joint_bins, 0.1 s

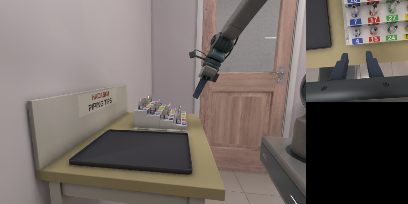R joints 73 7 27 129 30 35 -78, 387 -245 149, 40 7 -91, 14 -99 -1, 33. Torso joints 527. Camera 336 484 233, 31 -94 -16, -95 -32 -1

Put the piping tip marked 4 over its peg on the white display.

128 128 128 128 128 128 128 76 128
